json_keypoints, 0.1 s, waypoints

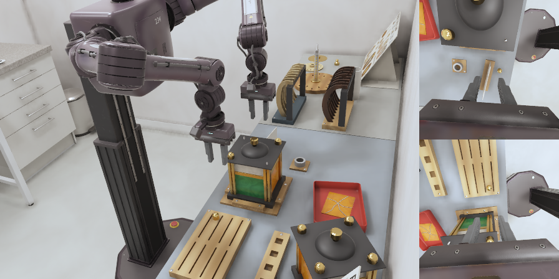R 378 -139 220, 0 1 -100, -100 4 0, 36. L 418 143 221, 0 0 -100, -100 1 0, 36. Base. Camera 805 -986 882, -40 75 -53, 91 40 -11
{"right": {"points": [377.6, -140.1, 340.5, 406.0, -140.2, 220.6, 349.9, -137.7, 220.4]}, "left": {"points": [418.0, 142.9, 341.2, 390.1, 143.0, 221.2, 446.3, 142.2, 221.3]}, "base": [0.0, 0.0, 0.000]}

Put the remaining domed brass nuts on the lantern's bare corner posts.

{"right": {"points": [373.6, -165.4, 333.3, 400.9, -155.6, 213.5, 347.8, -174.1, 213.1]}, "left": {"points": [390.0, 169.6, 331.5, 364.1, 158.9, 211.5, 416.3, 179.9, 211.5]}, "base": [-0.1, -0.4, 0.000]}
